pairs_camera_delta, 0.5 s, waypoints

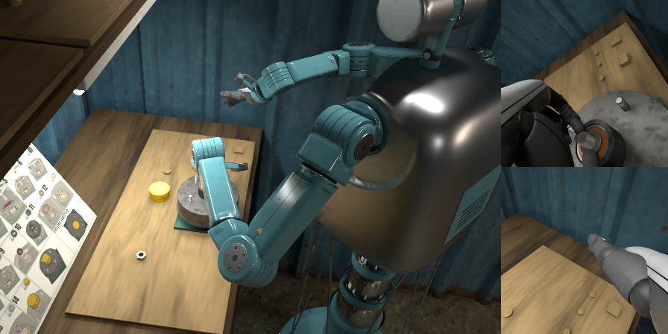R -66 -133 1341, -57 76 33, -13 -47 87, 28, tips 55 104 74, 26 140 101, 4 154 102. L -119 52 1270, -7 77 63, 23 63 -74, 12, tips 17 -27 107, 18 -64 108, 6 -44 68. Base. Camera 962, 7 -77 -63

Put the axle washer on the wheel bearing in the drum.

R: position x=-1 y=+0 z=+0 grip=+1 thumb thumb_x=+0 thumb_y=+0 thumb_z=+0 index index_x=+0 index_y=+3 index_z=-4 middle middle_x=+0 middle_y=+0 middle_z=+0 | L: position x=+0 y=+1 z=+0 rotation rx=+0.0 ry=+0.0 rz=+0.0 grip=+6 thumb thumb_x=+0 thumb_y=+4 thumb_z=+0 index index_x=+0 index_y=-3 index_z=+0 middle middle_x=+0 middle_y=-1 middle_z=-1 | base forward=+0 left=+0 turn_left=+0.0
